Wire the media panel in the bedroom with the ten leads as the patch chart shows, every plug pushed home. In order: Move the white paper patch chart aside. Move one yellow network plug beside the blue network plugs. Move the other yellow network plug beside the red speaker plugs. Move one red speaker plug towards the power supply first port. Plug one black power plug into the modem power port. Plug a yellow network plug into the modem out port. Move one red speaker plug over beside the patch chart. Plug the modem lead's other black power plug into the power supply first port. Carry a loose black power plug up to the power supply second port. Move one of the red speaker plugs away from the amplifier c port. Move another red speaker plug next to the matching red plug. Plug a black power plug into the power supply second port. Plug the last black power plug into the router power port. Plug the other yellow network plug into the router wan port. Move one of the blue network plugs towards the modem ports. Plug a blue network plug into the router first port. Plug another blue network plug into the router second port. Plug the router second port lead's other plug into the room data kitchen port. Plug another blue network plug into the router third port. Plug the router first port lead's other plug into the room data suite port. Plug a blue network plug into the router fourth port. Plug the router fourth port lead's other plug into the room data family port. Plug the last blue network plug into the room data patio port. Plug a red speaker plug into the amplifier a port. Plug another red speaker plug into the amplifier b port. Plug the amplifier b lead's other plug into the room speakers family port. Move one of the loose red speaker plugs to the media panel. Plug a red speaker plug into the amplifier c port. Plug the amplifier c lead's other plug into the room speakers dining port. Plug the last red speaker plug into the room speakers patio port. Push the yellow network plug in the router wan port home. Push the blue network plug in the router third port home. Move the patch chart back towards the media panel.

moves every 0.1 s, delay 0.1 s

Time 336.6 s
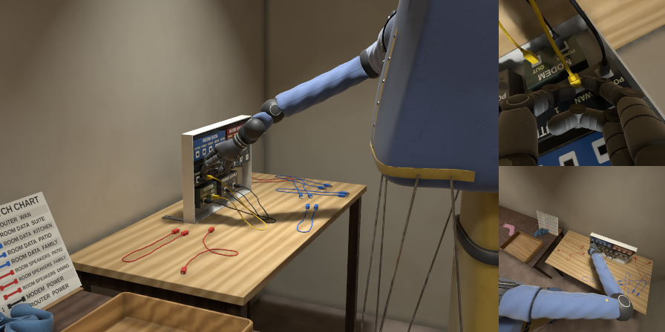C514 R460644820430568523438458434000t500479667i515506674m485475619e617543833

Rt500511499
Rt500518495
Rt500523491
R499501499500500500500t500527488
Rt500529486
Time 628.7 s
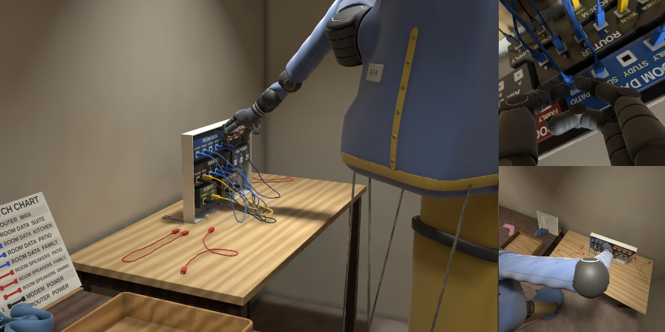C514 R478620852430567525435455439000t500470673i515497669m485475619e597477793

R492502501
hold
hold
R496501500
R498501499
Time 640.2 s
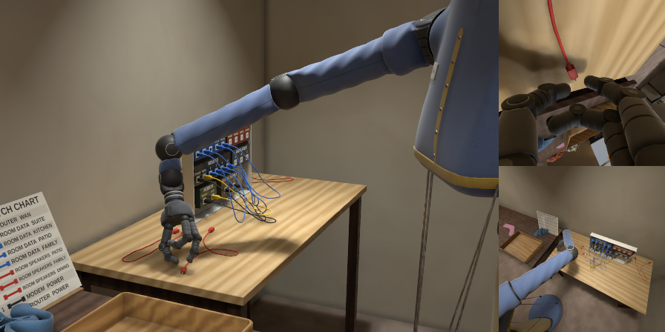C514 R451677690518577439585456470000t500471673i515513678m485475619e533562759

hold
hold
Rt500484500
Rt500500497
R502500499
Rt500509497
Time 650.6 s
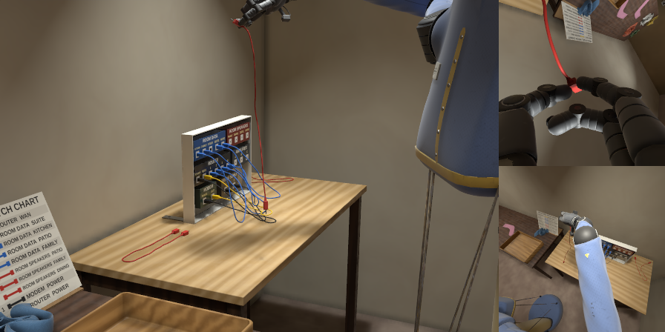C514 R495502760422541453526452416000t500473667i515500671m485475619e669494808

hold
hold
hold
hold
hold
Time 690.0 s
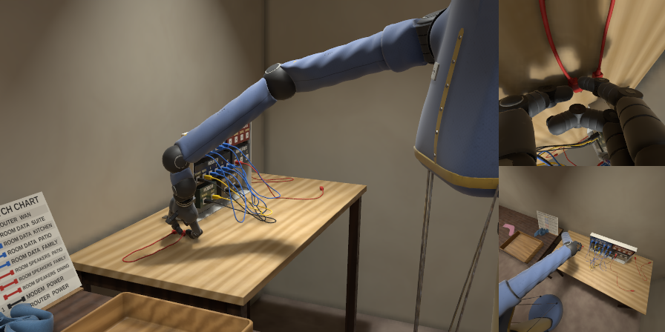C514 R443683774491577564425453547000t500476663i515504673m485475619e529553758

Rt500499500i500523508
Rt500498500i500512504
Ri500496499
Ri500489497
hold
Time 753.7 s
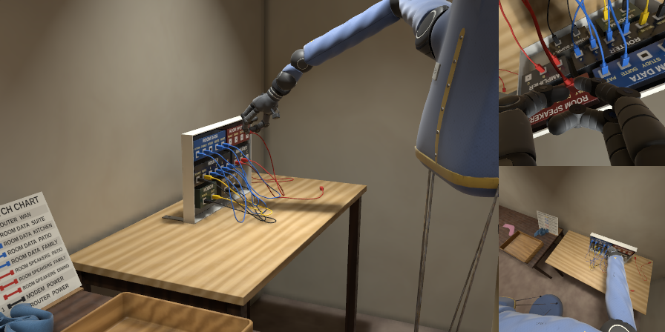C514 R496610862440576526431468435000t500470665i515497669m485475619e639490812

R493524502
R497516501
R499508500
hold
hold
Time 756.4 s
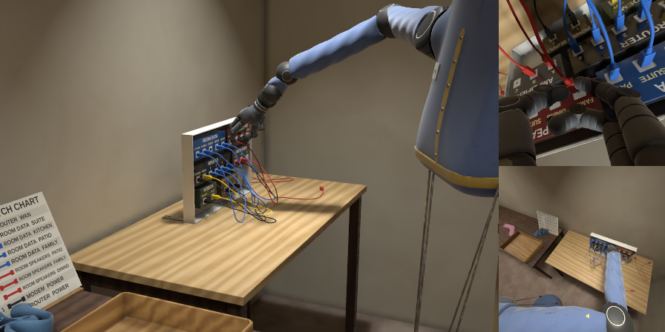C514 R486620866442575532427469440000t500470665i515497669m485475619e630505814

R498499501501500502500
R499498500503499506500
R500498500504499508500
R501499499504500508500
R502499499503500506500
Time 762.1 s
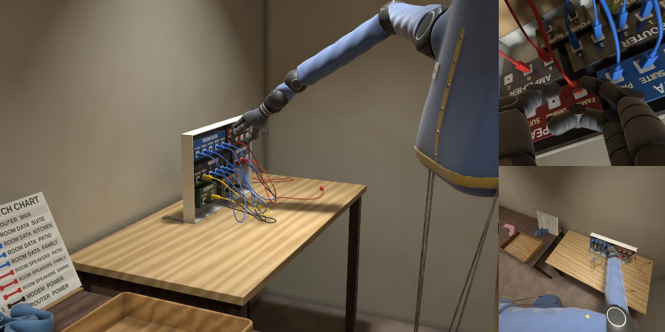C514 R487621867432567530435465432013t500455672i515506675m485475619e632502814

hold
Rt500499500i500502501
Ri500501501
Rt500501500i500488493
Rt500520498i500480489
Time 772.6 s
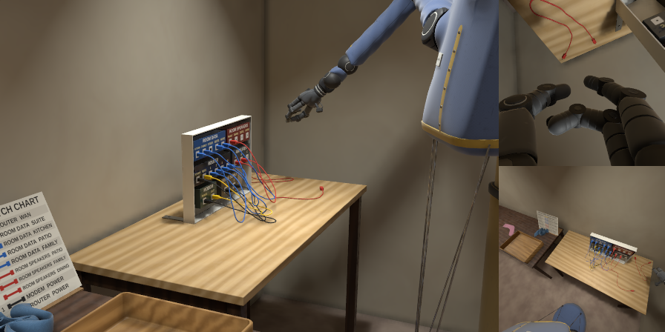C514 R549612954432567529437465431000t500471671i515512678m485475619e679472911

B498496500
hold
hold
hold
hold
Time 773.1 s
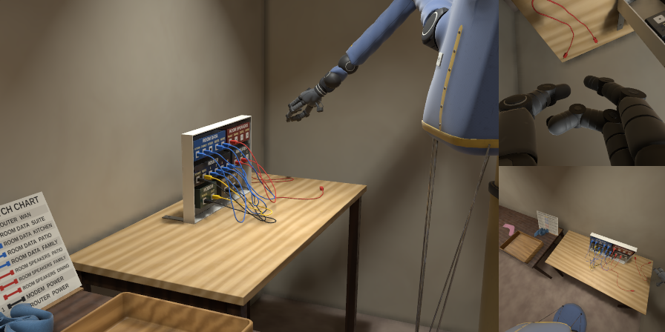C514 R549612955432567529437465431000t500471671i515512678m485475619e679472912

hold
hold
hold
hold
R491508500499498500500
R480519501498497499500
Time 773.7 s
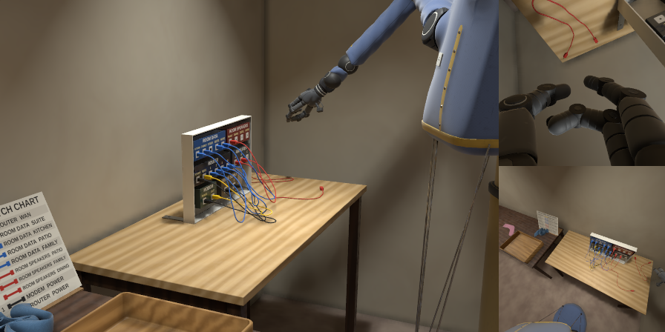C514 R549612955432567529437465431000t500471671i515512678m485475619e679472912

R468531502497495498500
R460538502496493498500
R456540500496493498500
R456538498496493498500
R456537495496493498500
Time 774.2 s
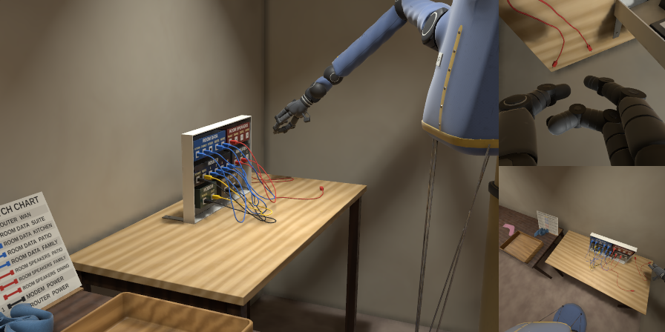C514 R531628956431570518443462427000t500471671i515512678m485475619e668493917

R456537494496493498500
R456538494497493497500
R455537495497493497500
R454537495497493497500
R455537495497493497500
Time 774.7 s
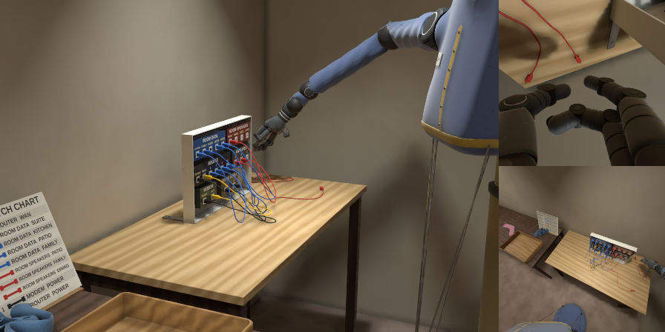C514 R505650954433575501452458423000t500471671i515512678m485475619e647530917

R458539494497493497500
R463540494498494498500
R474539495499496498500
R486535497
R495526499500500499500
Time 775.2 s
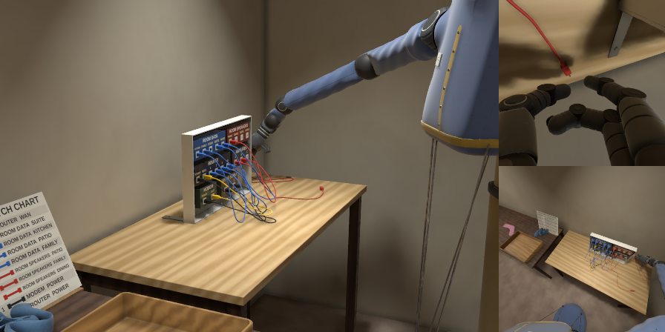C514 R486671952437577490459456420000t500471671i515512678m485475619e625556906

R500518499
R502509500
R502503499
hold
hold
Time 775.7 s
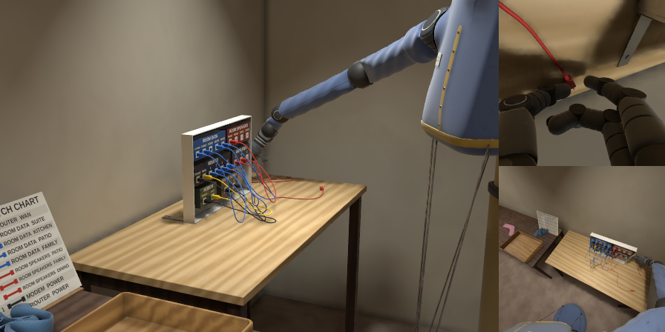C514 R485678951438577489459456420000t500471671i515512678m485475619e621559903

hold
hold
hold
R502499500
hold
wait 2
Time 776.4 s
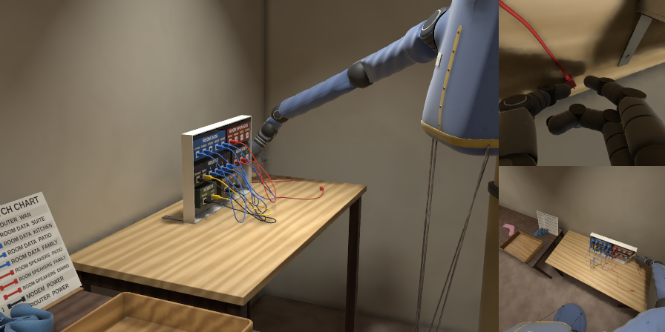C514 R485677952438578490459456420000t500471671i515512678m485475619e621559904

R498503502500498501500
R496507505500497501500
R495509505500497500500
R497509504501498500500t500500498
R499508501t500500499
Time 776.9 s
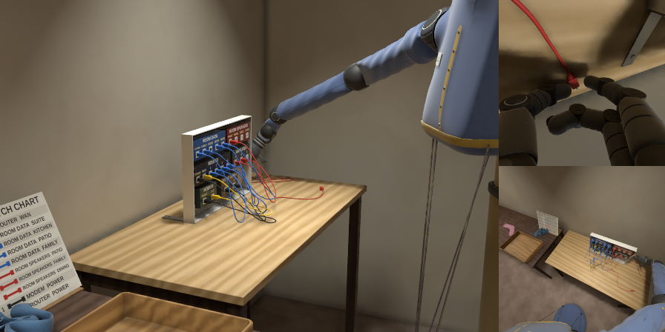C514 R483680954438577487462456419000t500472671i515512678m485475619e615562900

R502505500
hold
R502501499t500501498
Rt500501495
Rt500499496
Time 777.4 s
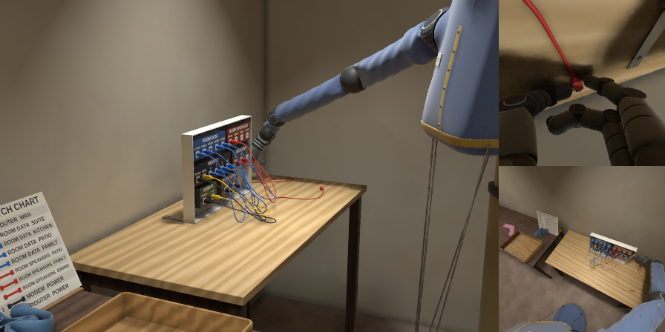C514 R482683955438577488463457418000t500474668i515512678m485475619e612565898

Rt500500498
R502499498t500499503
R503500498499500500500t500499504
Rt500498504
Rt500499502
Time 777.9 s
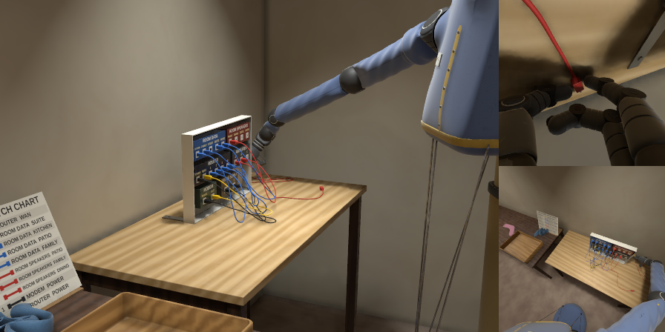C514 R483683955438577487462456418000t500474667i515512678m485475619e612565897

Rt500499501
Rt500499499
Rt500499497i500488493
Rt500499496i500480489
Rt500499495i500481489
Rt500501496i500480487
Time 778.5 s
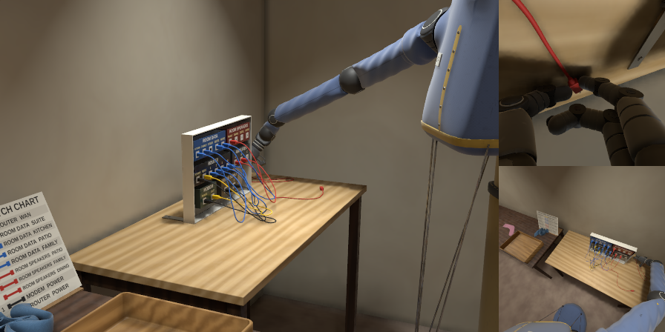C514 R482683955438577487462456418000t500473665i515502672m485475619e612565897

R502500498t500505497i500478485
Rt500510499i500479484
Rt500512499i500479484
hold
Rt500511498
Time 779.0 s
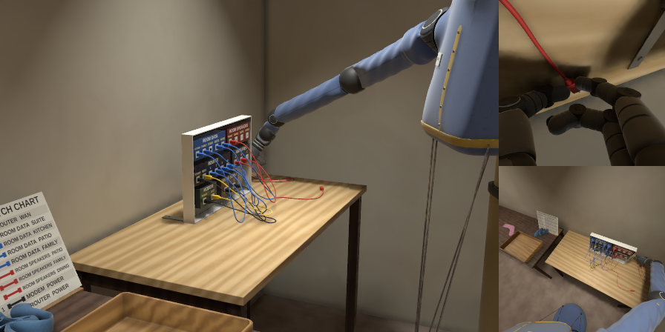C514 R483683955438577487462456418000t500471665i515499670m485475619e612565897

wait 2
R503488497500501500500
R505474496
R509457497500502501500e527472521
R512449494500503501500e531465524
R519446492500504500500
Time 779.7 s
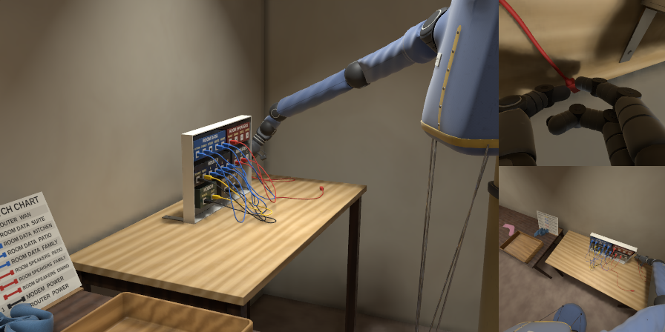C514 R484674954438577489461457419000t500471665i515499670m485475619e620557904

R526450487501504500500
R534458483501505501500
R540465480502505501500
R545471478502506501500
R546474477502506501500
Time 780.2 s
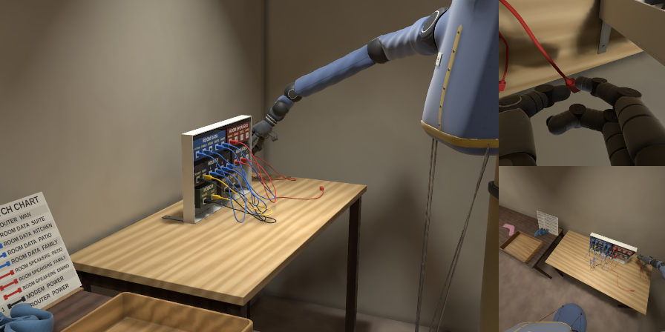C514 R499650947437577497453459422000t500471665i515499670m485475619e645532916

R547477476502506500500
R547478476502506500500
R546478474502506500500e526454499
R544479471502507500500e524459497
R537481463503507501500e521469497
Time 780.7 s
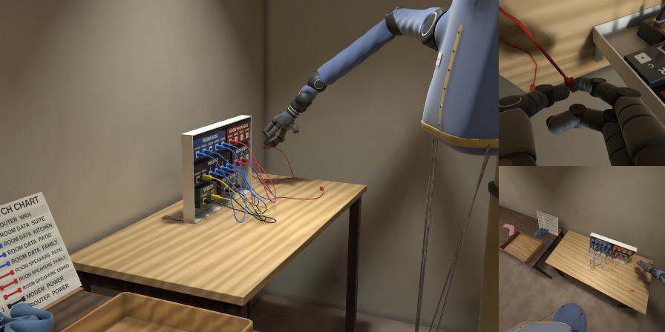C514 R525637934437577510443463427000t500470666i515497668m485475619e665499918

R529485455503506500500e513477497
R516489448503506500500e505492499
R506495445502506499500e498505501
R494496444502506500500
R486498447502505500500
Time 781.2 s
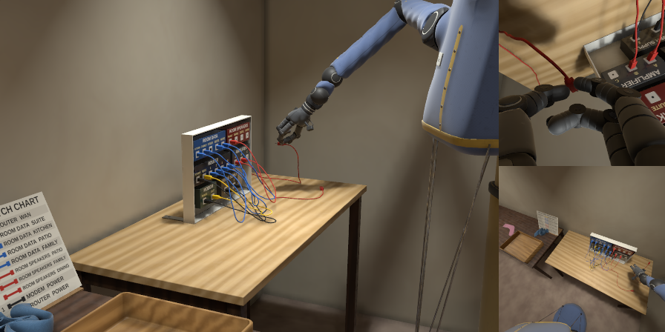C514 R535631912438576521435466432000t500470666i515497668m485475619e668494917

R471499462502503500500
R457499479501502499500
R452508495
R455518504
R469526506
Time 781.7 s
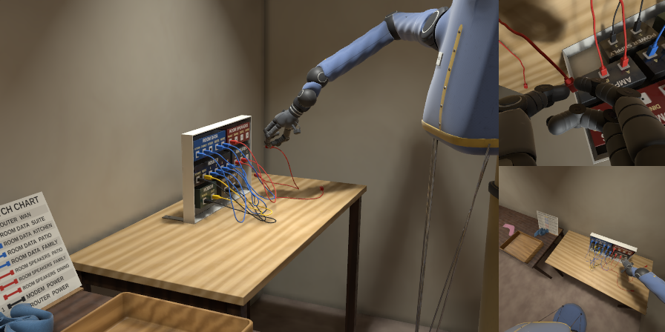C514 R516633897440576526431468435000t500470666i515497668m485475619e654517918

R483527505
R493522503
R497516501
R500508500
hold
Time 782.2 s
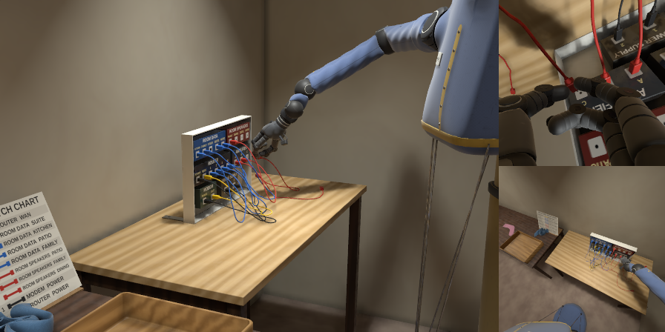C514 R508644899441576526431468435000t500470666i515497668m485475619e649526917

R501500499
hold
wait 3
R500500499
hold
hold
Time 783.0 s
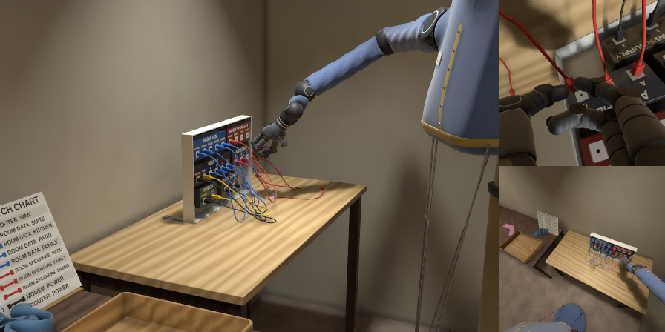C514 R508644899440576526431468435000t500470666i515497668m485475619e649526917

hold
Rt500516502
Rt500518501
Rt500517500
Ri500478483
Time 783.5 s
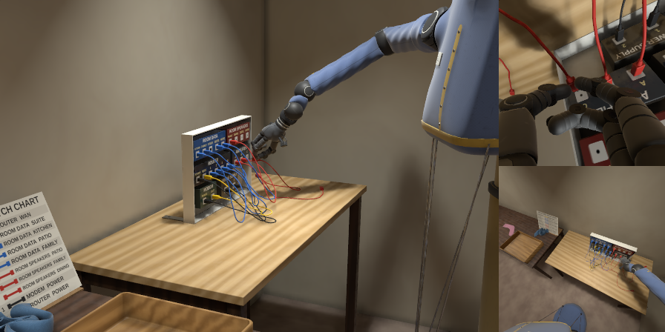C514 R508644899440576526431468435000t500473671i515499670m485475619e649526917

hold
hold
hold
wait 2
R499499501500498502500
R497498504500495503500
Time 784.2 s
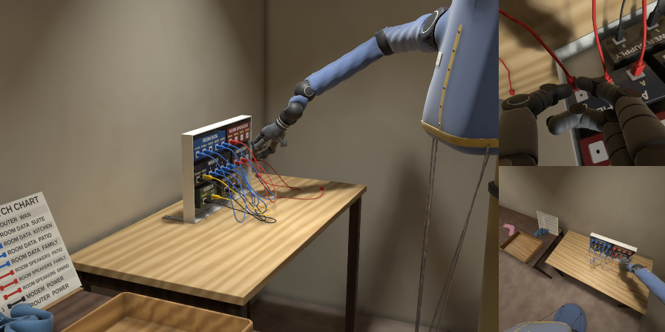C514 R508644899439575525432468434000t500474672i515499670m485475619e649526917

R497497505501495503500
R498497504501496503500
hold
R501500500500499501500
hold
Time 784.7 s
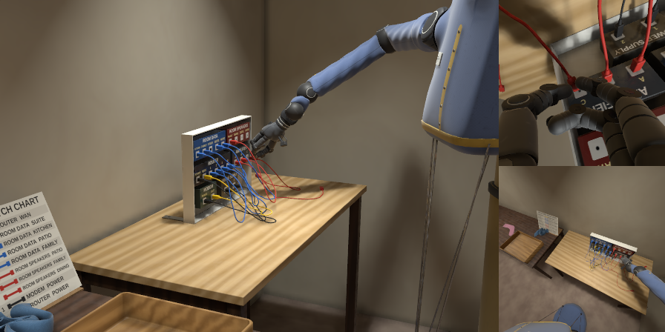C514 R506644901435573522437466430000t500474672i515499670m485475619e650524918

hold
R501499499
R500499500499500499500
R499499500
R498500500
R497501501
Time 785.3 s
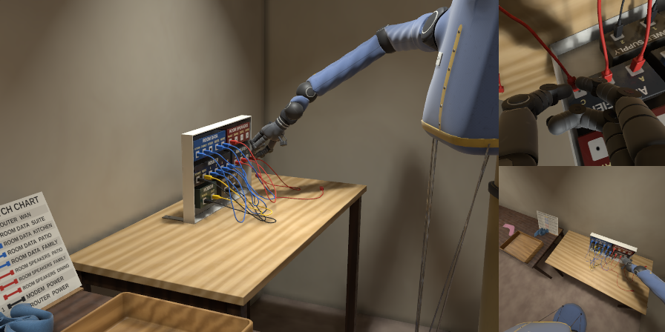C514 R506643901436574521437466430000t500474672i515499670m485475619e650524917

R497501502
hold
hold
R499500501
R499499500
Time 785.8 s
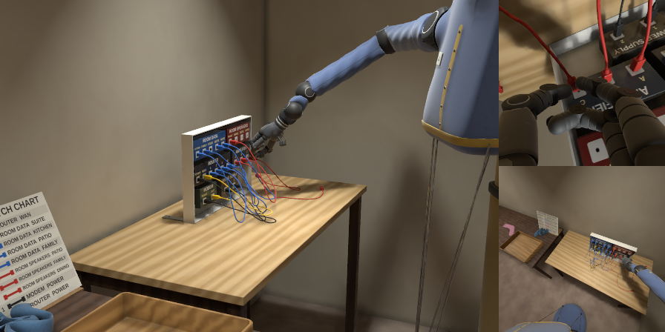C514 R505644901436574521437466430000t500474672i515499670m485475619e650525917

hold
hold
hold
R500500500
R501500499
R502500499
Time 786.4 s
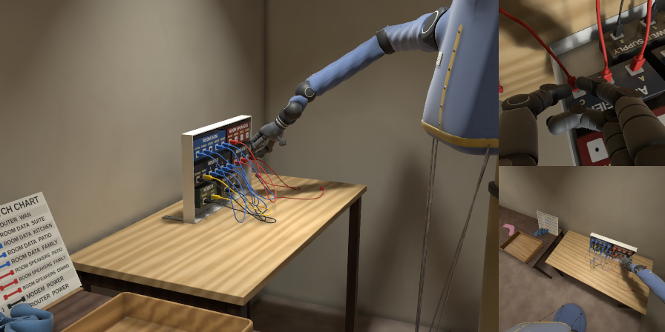C514 R505643901436574521437466430000t500474672i515499670m485475619e650525917

R503500498
hold
hold
hold
R499500500501500497500
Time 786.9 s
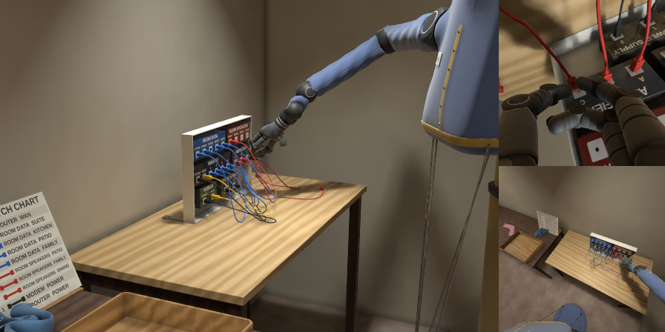C514 R505644901436574521437466430000t500474672i515499670m485475619e650524917

R497500501501500495500
R496499501501500496500
R496498501500500498500
hold
hold
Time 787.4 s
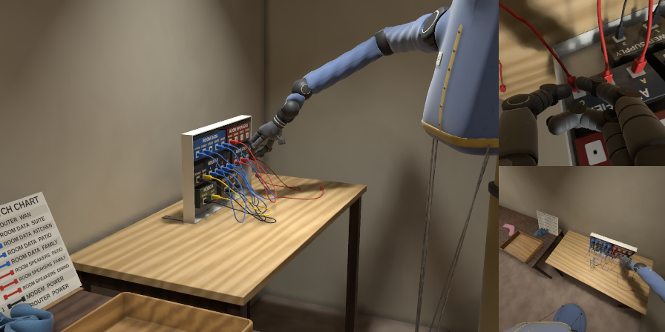C514 R504643902440577522436470430000t500479671i515490664m485475619e648526917

hold
R501499499
hold
hold
R500499500
R499499500
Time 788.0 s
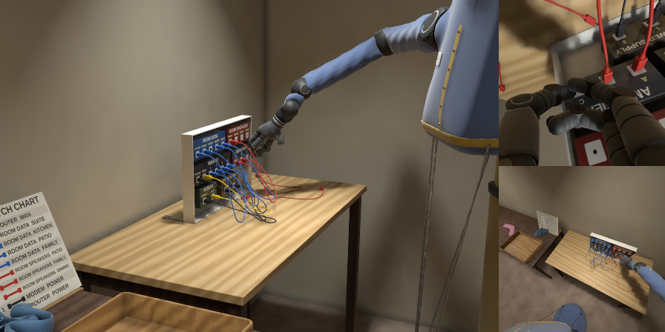C514 R504643902440577522435470430000t500480670i515489663m485475619e648527917

R500499499501500502500
R502500498503500506500
R503500498504500509500
R503500498504499509500
hold
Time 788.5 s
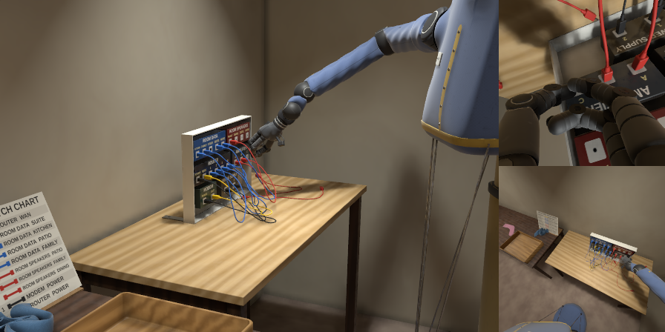C514 R504643902434571525438467429000t500480670i515489663m485475619e650526917

hold
R500499500501500501500
hold
hold
R505500497
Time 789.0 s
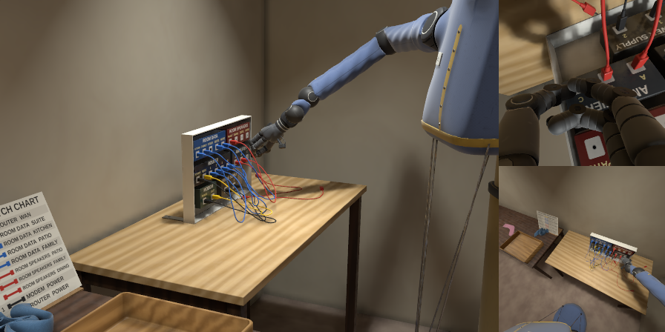C514 R504643902432568525440467428000t500480670i515489663m485475619e650526917

R508500495
R511499494
R513499493
R512500493
R510500495
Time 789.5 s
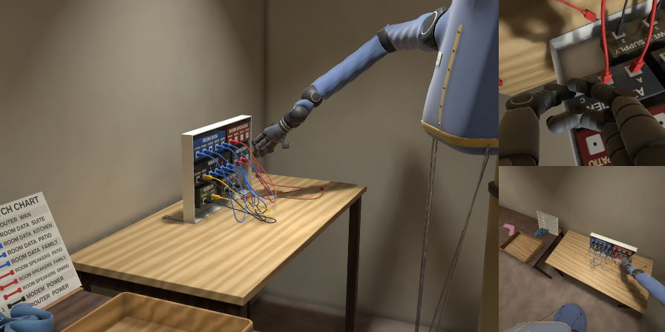C514 R508643900431568525440467428000t500480670i515489663m485475619e652523918

R507500496
R505500497
R503500498
hold
hold
